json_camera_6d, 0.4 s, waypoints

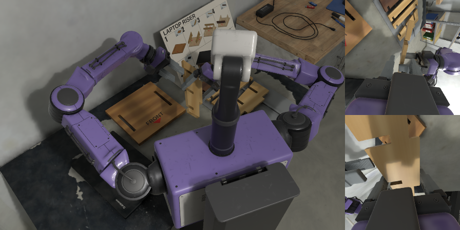R 82 -88 1220, -64 57 51, 77 44 47, 86. L 15 -155 1212, 75 44 49, 66 -46 -60, 42. Base. Camera 1113, -4 -63 -77
{"right": {"position": [0.082, -0.088, 1.220], "rotation": [-0.043, -0.696, 0.717, 0.767, 0.437, 0.471], "gripper": 0.086}, "left": {"position": [0.015, -0.155, 1.212], "rotation": [0.034, -0.773, 0.633, 0.657, -0.460, -0.598], "gripper": 0.042}, "base": [0.000, 0.000, 0.000]}

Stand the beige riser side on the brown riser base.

{"right": {"position": [0.075, -0.088, 1.219], "rotation": [-0.061, -0.706, 0.706, 0.753, 0.431, 0.496], "gripper": 0.076}, "left": {"position": [0.047, -0.137, 1.231], "rotation": [0.026, -0.773, 0.633, 0.657, -0.465, -0.594], "gripper": 0.042}, "base": [0.000, 0.000, 0.000]}
